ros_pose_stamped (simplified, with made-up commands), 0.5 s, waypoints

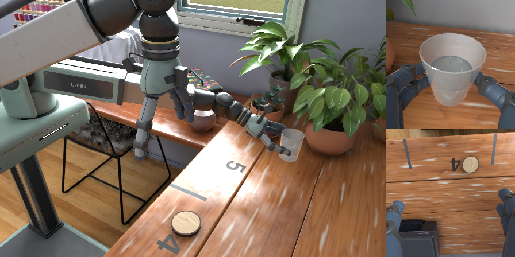R 625 75 380, 0 0 -100, 0 100 0, 126, tips 0 -75 146, 12 74 147, -12 74 147. L 782 505 137, 92 7 -38, 8 -100 2, 55, tips 0 37 145, 12 -36 146, -12 -34 147. Camera 903 -306 688, -42 73 -54, 87 50 0
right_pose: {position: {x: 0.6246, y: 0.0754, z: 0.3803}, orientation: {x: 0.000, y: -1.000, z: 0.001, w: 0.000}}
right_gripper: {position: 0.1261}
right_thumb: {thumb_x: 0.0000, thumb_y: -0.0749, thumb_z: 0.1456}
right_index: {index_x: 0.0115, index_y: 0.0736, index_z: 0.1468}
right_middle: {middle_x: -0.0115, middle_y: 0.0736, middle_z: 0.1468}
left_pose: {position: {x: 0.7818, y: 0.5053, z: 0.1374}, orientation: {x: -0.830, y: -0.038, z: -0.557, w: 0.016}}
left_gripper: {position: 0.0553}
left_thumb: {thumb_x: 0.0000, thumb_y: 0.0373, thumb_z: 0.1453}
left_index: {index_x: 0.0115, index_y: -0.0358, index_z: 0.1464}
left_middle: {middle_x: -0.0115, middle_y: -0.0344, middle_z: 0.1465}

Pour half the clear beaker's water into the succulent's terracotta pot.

right_pose: {position: {x: 0.6248, y: 0.0751, z: 0.3806}, orientation: {x: 0.000, y: -1.000, z: 0.001, w: 0.000}}
left_pose: {position: {x: 0.6752, y: 0.5633, z: 0.1743}, orientation: {x: -0.820, y: -0.135, z: -0.555, w: 0.036}}
left_gripper: {position: 0.0404}
left_thumb: {thumb_x: 0.0000, thumb_y: 0.0207, thumb_z: 0.1423}
left_index: {index_x: 0.0115, index_y: -0.0231, index_z: 0.1444}
left_middle: {middle_x: -0.0115, middle_y: -0.0219, middle_z: 0.1445}
